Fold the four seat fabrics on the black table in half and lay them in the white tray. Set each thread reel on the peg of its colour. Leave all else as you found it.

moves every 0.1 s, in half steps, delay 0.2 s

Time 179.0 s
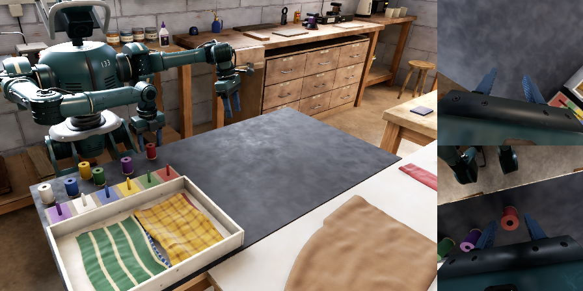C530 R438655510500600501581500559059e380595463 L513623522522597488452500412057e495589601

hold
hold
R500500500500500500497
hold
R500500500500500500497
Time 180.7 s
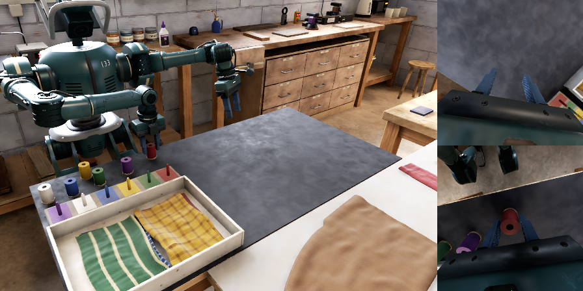C530 R438658510500600501581500559041e380597463 L513623522522597488452500412057e495589601

R500500500500500500497
R500500500500500500497
R500500500500500500497
R500500500500500500497
R500500500500500500497
R500500500500500500497
R500500500500500500497
R500500500500500500497
R500500500500500500497
R500500500500500500497
R500500500500500500497
R500498500499502498497
R500494500499502498497
R500480500500500500497
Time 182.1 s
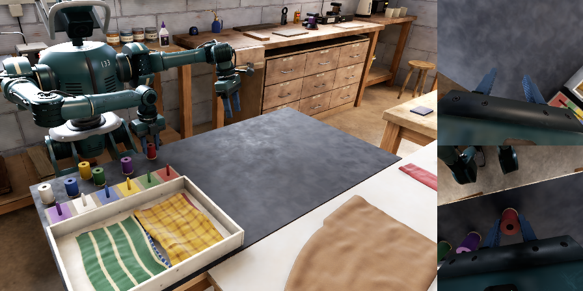C530 R438658510500600501581500559037e380597463 L513623522522597488452500412057e495589601

R500464500500500500497
R502448499498500501497
R500436497498500501497
R504432492
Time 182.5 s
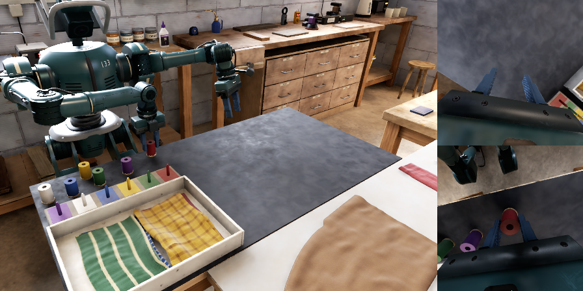C530 R438654510501600500581499558037e380594463 L513623522522597488452500412057e495589601

R510434484
R517454470
R524478457
R532492445
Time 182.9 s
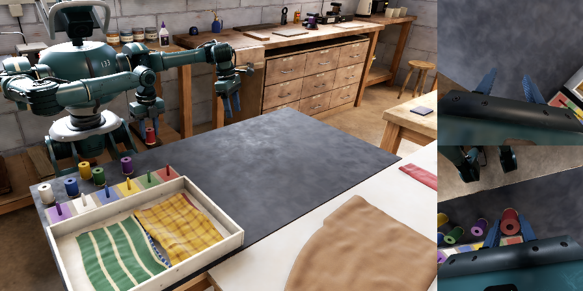C530 R439639508500600500581500558037e379587463 L513623522522597488452500412057e495589601

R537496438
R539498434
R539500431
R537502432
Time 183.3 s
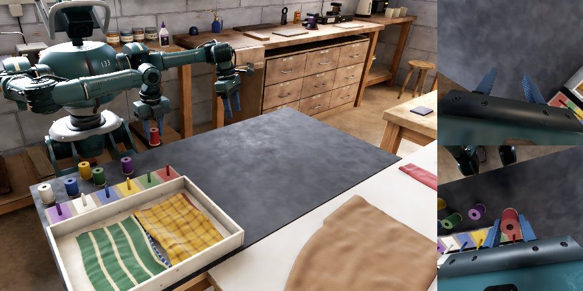C530 R445636497500600500581500558037e379587463 L513623522522597488452500412057e495589601

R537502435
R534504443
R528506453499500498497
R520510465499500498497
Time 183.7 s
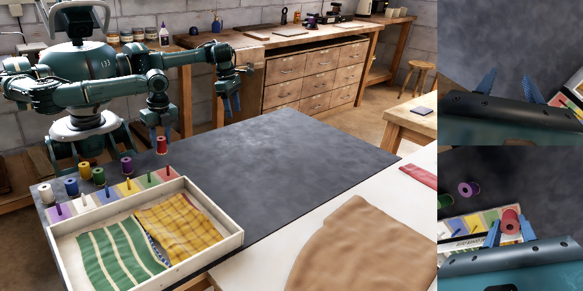C530 R454636482500600500581500558037e381588465 L513623522522597488452500412057e495589601

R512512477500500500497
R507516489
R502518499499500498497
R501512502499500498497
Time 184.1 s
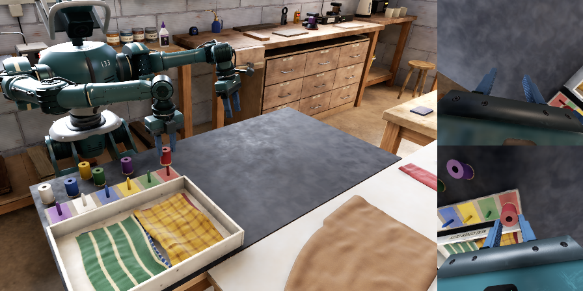C530 R458638474500600500581500558035e384589468 L513623522522597488452500412057e495589601

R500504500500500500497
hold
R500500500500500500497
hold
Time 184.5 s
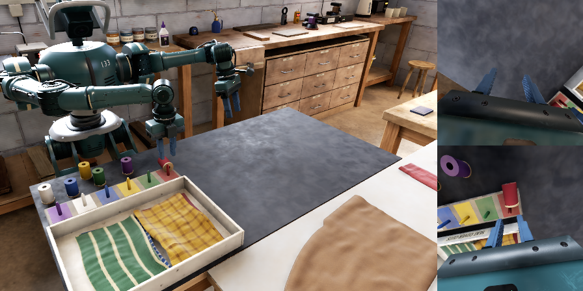C530 R459640473500600500581500558029e384590468 L513623522522597488452500412057e495589601

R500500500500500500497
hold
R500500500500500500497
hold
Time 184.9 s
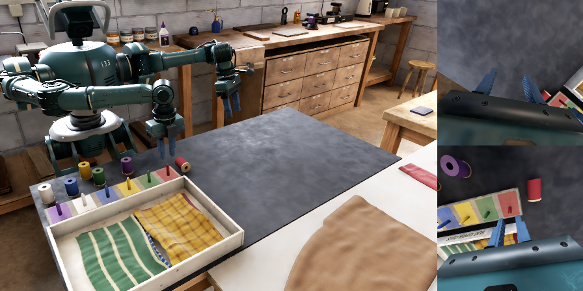C530 R459641473500600500581500558023e384590468 L513623522522597488452500412057e495589601

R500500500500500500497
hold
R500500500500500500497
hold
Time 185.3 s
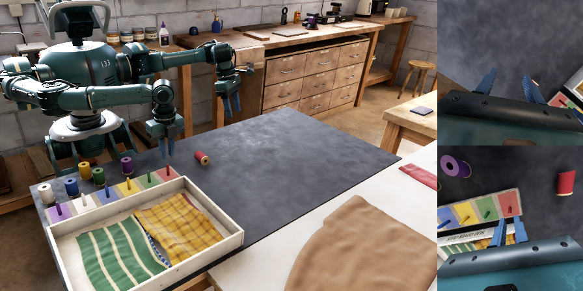C530 R459641473500600500581500558017e384590468 L513623522522597488452500412057e495589601

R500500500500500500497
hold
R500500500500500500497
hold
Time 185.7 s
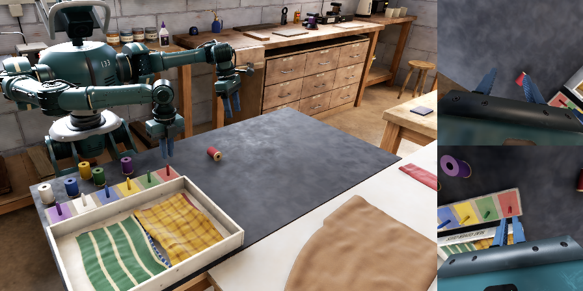C530 R459641473500600500581500558011e384590468 L513623522522597488452500412057e495589601

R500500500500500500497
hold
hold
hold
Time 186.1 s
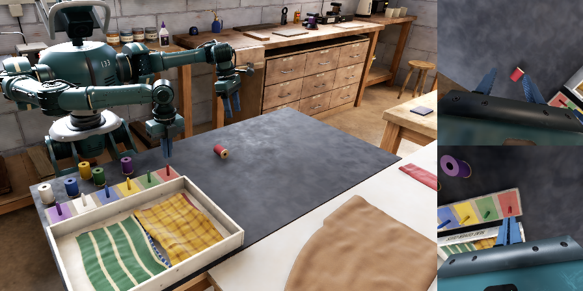C530 R459641473500600500581500558000e384590468 L513623522522597488452500412057e495589601

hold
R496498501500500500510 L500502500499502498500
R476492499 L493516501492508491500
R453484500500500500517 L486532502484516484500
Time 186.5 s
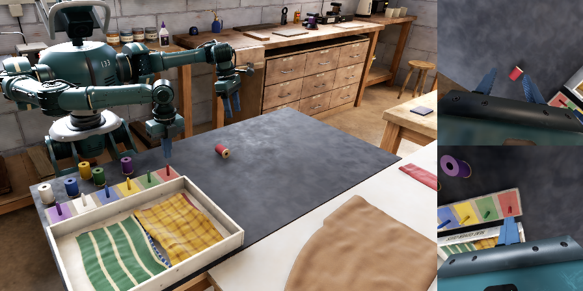C530 R459641473500600500581500558000e384590468 L513623522522597488452500412057e495589601

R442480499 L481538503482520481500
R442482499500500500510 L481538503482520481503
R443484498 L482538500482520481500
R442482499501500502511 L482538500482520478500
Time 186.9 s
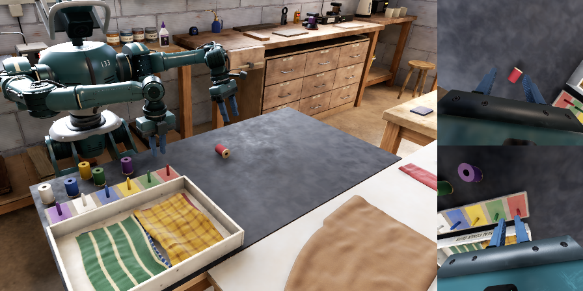C530 R450638474500600499581500558019e377589461 L511629523530592476444497417057e493593609

R442480499 L481536503482520478500
R443482500501500502511 L481536503482520481500
R443482500 L480536501482520481500
R442482499501498502510 L480536501481520480500
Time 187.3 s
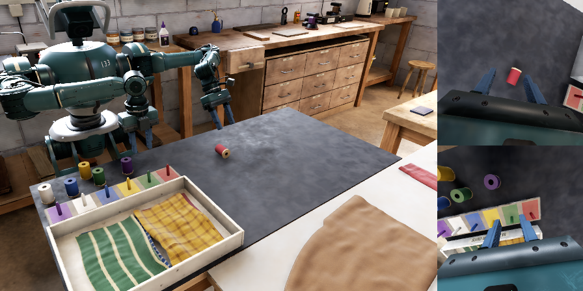C530 R437634473500600500581500558039e366587453 L507637523539583459431497427060e489597620

R442482499 L478536502481520480503
R448484499 L480536501483520483500
R469490500 L491536495491512489500
L505538488
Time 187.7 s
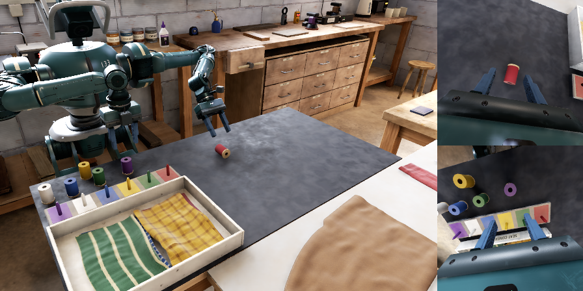C530 R425630473500600500581500559058e355585448 L502645523543569442421499439062e483599629

R500500500 L512542483
L512540483500500500500
R500500500 L511532485
L511524485
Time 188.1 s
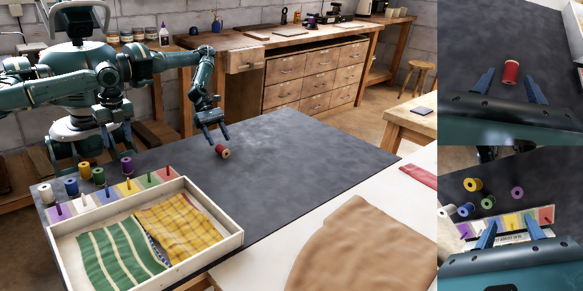C530 R421629473500600500581500559058e352585447 L502654520543565437417500444063e484600628

L511520485
L508520485
L505512491
L503504497
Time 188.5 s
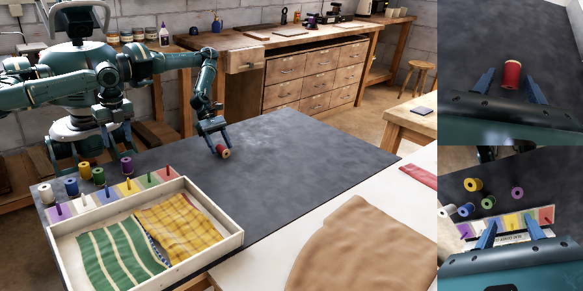C530 R421628473500600500581500559058e352585447 L504660517543565437417500444063e487601623

hold
hold
hold
hold
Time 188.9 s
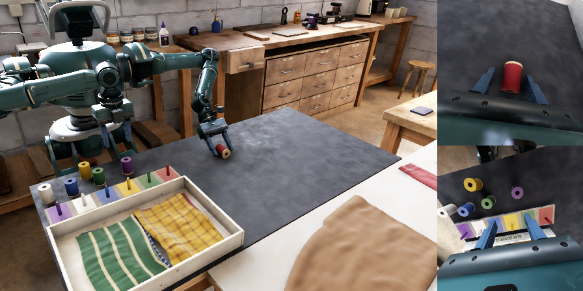C530 R421629473500600500581500559058e352585447 L505661516543565437417500444063e488601621

L498500501
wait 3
L500500500500500500493
hold
L500498500500500500493
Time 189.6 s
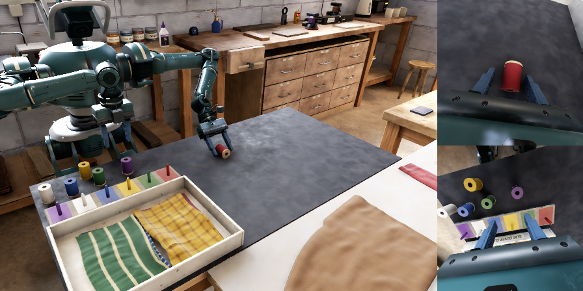C530 R421629473500600500581500559058e352585447 L505661516543565437417500444063e488601621

hold
L500500500500500500493
hold
L500500500500500500493
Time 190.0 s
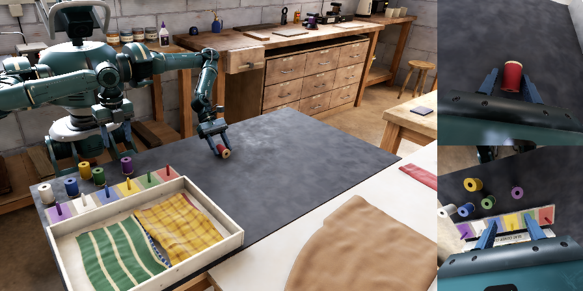C530 R421629473500600500581500559058e352585447 L505661516543565437417500444049e488601621

L500500500
L500500500500500500493
hold
L500500500500500500493
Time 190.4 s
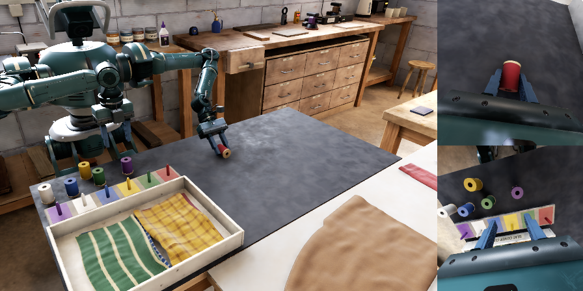C530 R421629473500600500581500559058e352585447 L505661516543565437417500444036e488601621

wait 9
L500492500
L500482500
L500478500
L502478499
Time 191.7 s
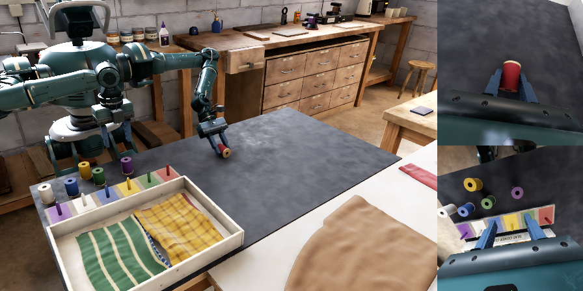C530 R421629473500600500581500559058e352585447 L505660516543565437417500444035e488601622

L502478499
L500480500
L500488500
hold
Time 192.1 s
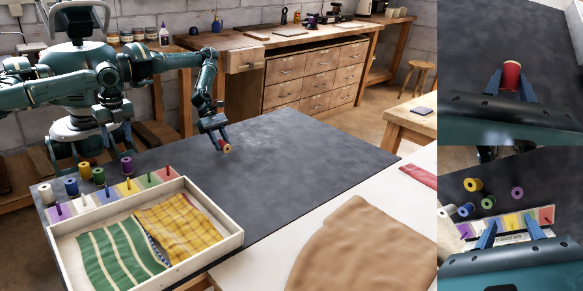C530 R421629473500600500581500559058e352585447 L505655516543565437417500444035e487601623

hold
L500500500
hold
L499490498503496503500
L496472495510486509500
L491466492517478514500
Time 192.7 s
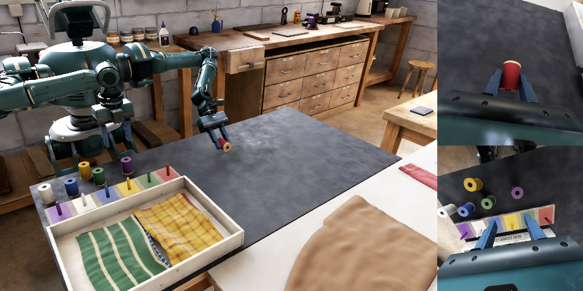C530 R421629473500600500581500559058e352585447 L505654516543565437417500444035e487600623

Re500500500 L487474490518476516500e525484445
L485480489518476516500
L483480486520476517500
L477482482518478519500
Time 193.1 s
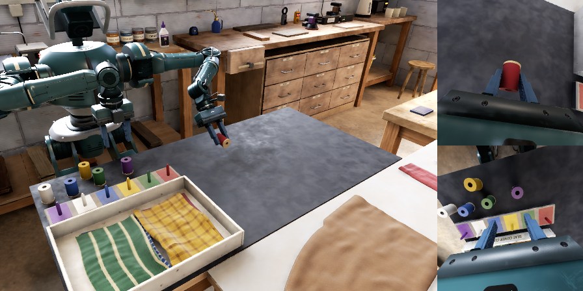C530 R421628473500600500581500559058e352585447 L503649515544575450426499433035e491599616

L475482479515478518500
L474484478514476520500
L472484476514476520500
L471484475514476520500
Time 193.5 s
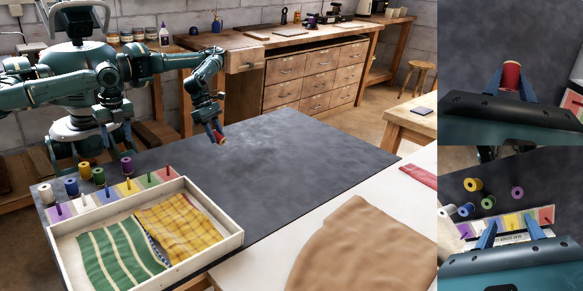C530 R421629473500600500581500559058e352585447 L499644511540586468439499421035e495595601

L468486474512478521500
L467486473511478522500
L466486471511476522500
L464488470508476522500e494484445
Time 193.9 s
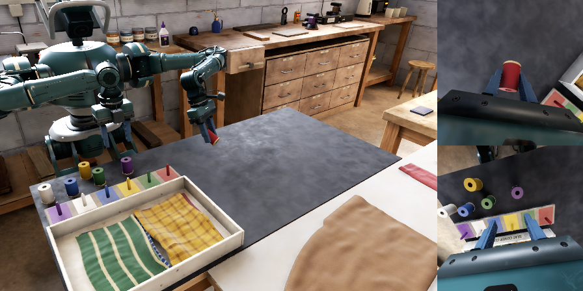C530 R421629473500600500581500559058e352585447 L492641506530594484454500411035e496591586

L463490468506478523500
L463490468506478523500
L463492468506476523500
L464494470505476525500
